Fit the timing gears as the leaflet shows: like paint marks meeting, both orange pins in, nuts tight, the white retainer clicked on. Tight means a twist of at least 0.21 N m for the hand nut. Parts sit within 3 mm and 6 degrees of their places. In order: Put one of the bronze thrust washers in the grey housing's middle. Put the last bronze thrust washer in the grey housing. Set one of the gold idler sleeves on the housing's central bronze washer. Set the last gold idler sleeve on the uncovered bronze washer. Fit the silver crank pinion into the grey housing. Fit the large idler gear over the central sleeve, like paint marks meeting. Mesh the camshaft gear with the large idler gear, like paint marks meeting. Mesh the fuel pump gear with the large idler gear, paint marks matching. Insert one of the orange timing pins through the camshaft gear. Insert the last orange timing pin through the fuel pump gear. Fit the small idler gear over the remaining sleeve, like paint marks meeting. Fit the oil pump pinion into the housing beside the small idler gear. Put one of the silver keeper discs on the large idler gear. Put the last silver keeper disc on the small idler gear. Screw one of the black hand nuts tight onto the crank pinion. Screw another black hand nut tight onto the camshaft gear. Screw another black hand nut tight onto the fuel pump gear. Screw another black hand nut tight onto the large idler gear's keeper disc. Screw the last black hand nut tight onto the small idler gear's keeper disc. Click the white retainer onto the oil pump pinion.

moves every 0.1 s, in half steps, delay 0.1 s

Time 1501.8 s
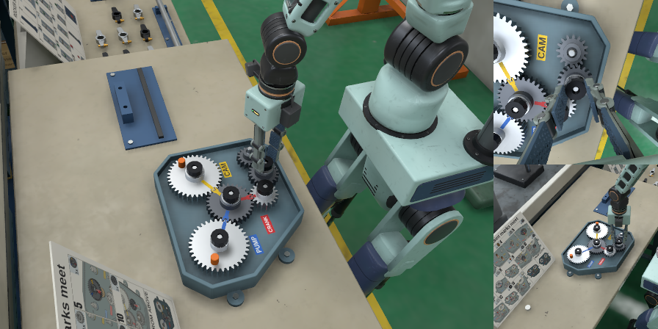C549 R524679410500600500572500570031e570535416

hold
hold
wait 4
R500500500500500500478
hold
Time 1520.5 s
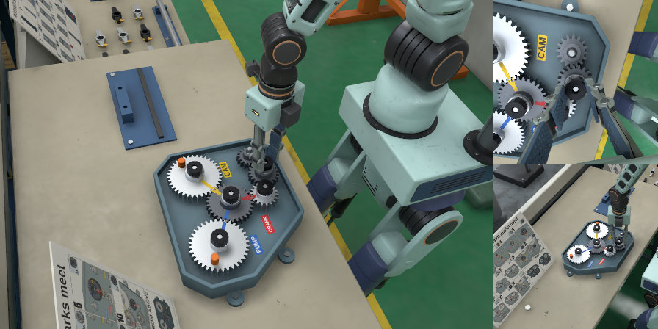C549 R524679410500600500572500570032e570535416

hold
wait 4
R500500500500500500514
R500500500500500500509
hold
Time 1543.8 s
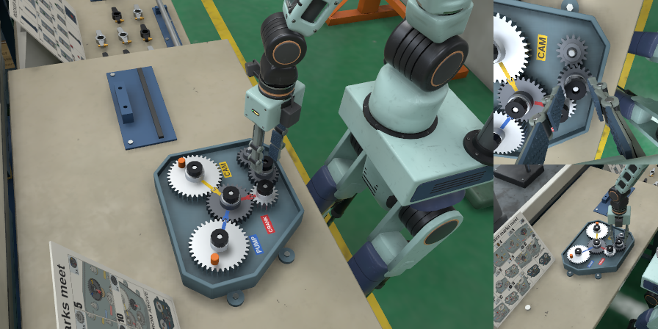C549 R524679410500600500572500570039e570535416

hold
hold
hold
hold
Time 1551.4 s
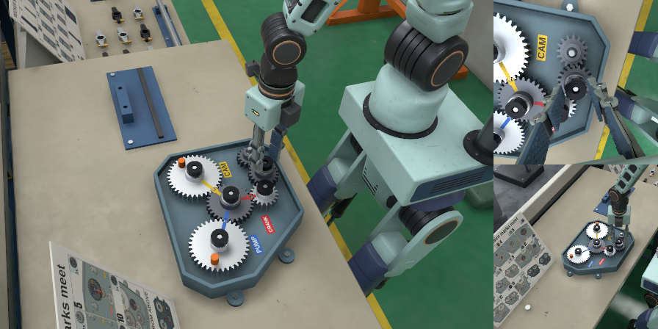C549 R524679410500600500572500570035e570535416

hold
hold
hold
hold
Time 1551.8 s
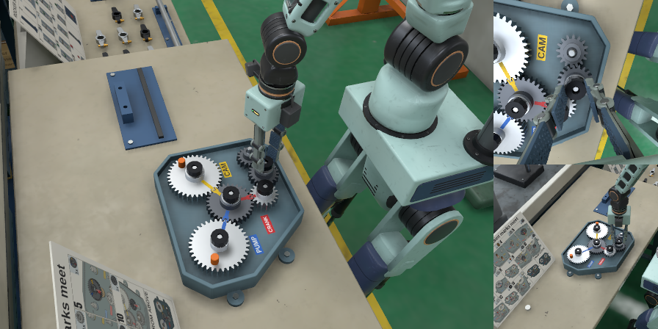C549 R524679410500600500572500570031e570535416

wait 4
R500500500500500500514
R500500500500500500509
hold
hold
hold
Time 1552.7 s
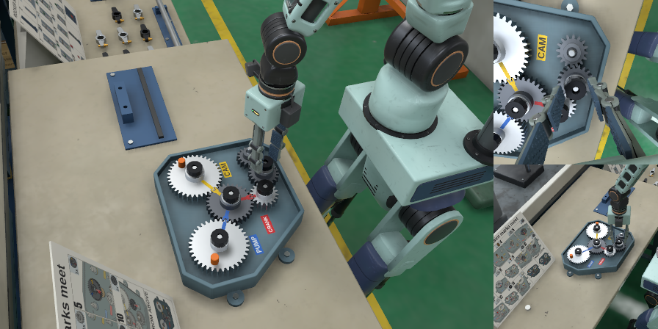C549 R524679410500600500572500570041e570535416

hold
hold
hold
R500500500500500500478
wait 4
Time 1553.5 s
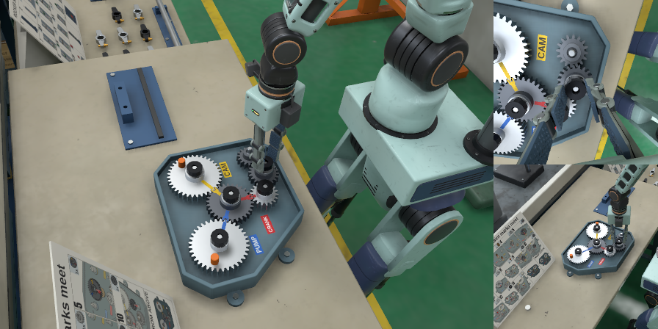C549 R524679410500600500572500570032e570535416

hold
hold
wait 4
R500500500500500500515
R500500500500500500509
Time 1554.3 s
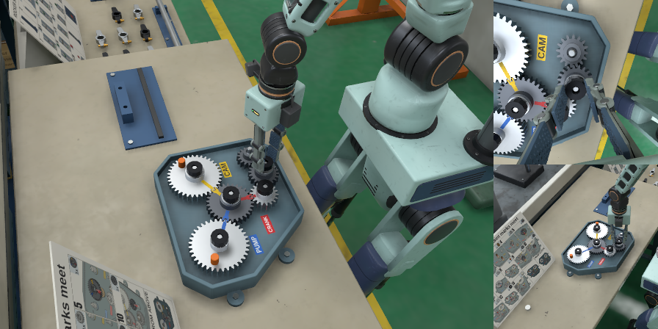C549 R524679410500600500572500570031e570535416

hold
hold
hold
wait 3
R500500500500500500478
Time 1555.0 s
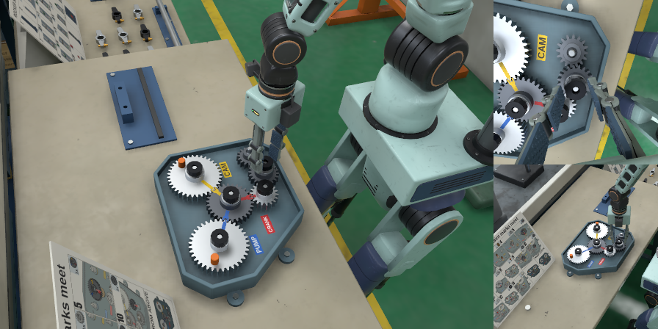C549 R524679410500600500572500570040e570535416

hold
hold
hold
hold
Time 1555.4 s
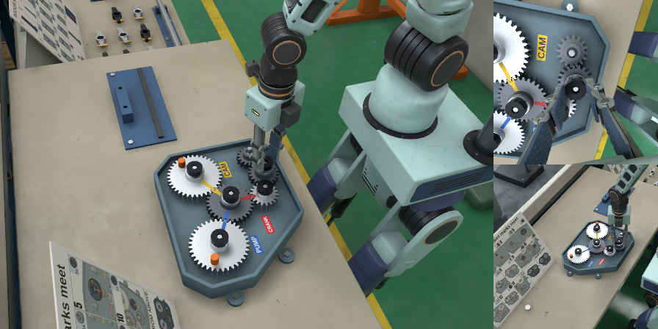C549 R524679410500600500572500570032e570535417

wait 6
R500500500500500500515
R500500500500500500509
hold
hold
hold
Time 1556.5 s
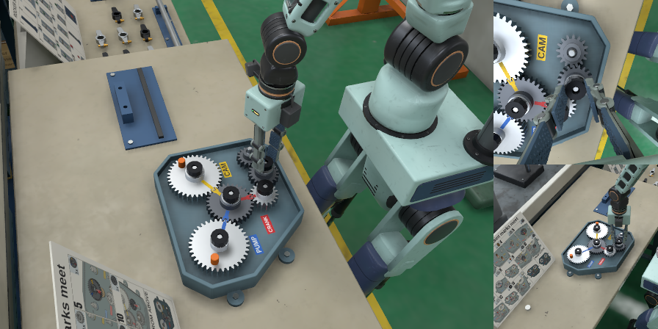C549 R524679410500600500572500570031e570535416

hold
hold
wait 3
R500500500500500500478
hold
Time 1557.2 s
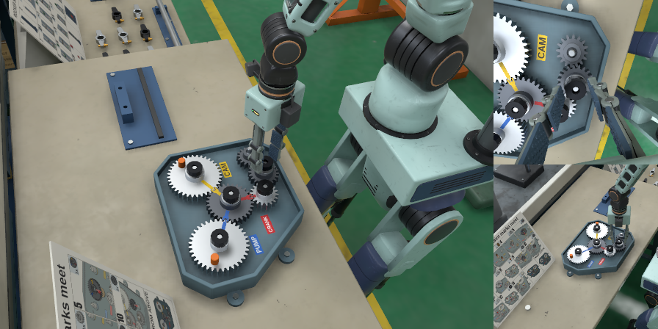C549 R524679410500600500572500570041e570535416

hold
hold
hold
hold
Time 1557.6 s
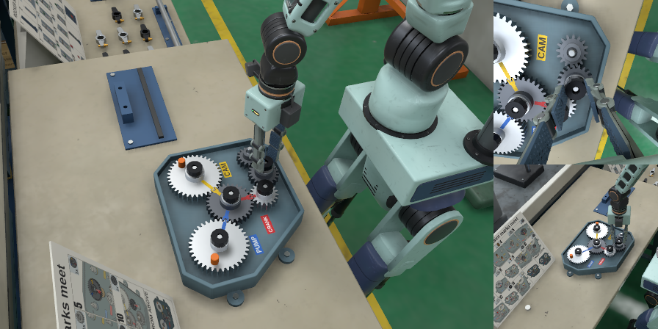C549 R524679410500600500572500570032e570535416

hold
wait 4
R500500500500500500514
R500500500500500500509
hold
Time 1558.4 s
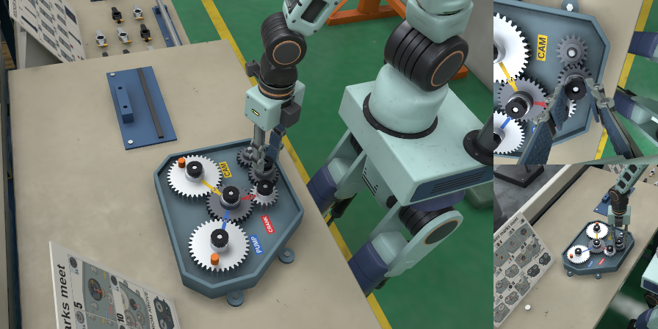C549 R524679410500600500572500570035e570535416

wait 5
R500500500500500500478
hold
hold
hold
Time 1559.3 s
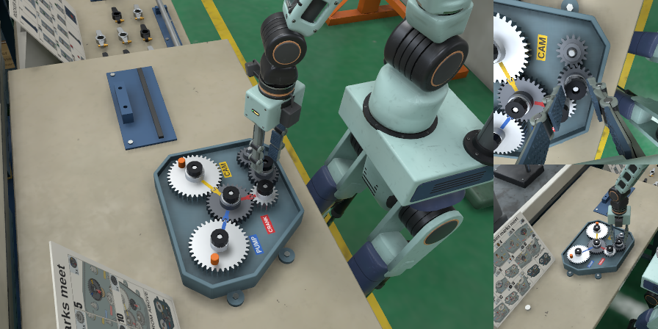C549 R524679410500600500572500570034e570535416

hold
hold
hold
hold
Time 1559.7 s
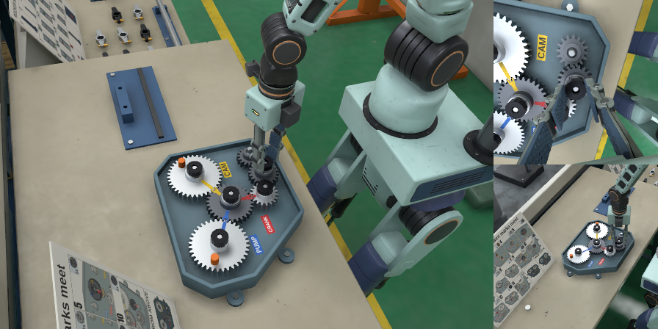C549 R524679410500600500572500570031e570535416

hold
hold
hold
R500500500500500500514
R500500500500500500509
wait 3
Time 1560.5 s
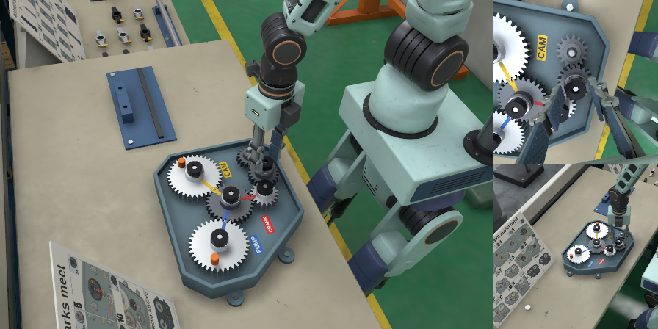C549 R524679410500600500572500570041e570535416

hold
hold
hold
R500500500500500500478
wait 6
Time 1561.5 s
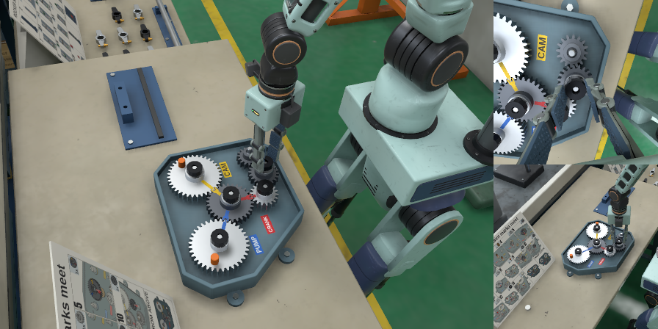C549 R524679410500600500572500570032e570535416

hold
hold
hold
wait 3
R500500500500500500515
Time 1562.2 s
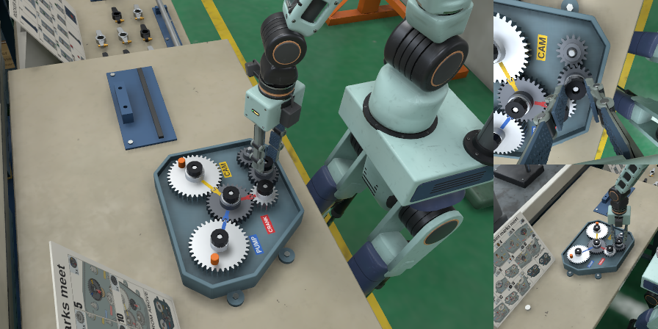C549 R524679410500600500572500570031e570535416

R500500500500500500509
hold
hold
hold
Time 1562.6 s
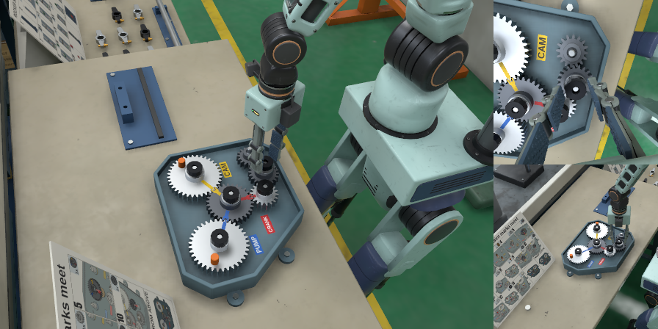C549 R524679410500600500572500570040e570535416

hold
hold
hold
R500500500500500500478
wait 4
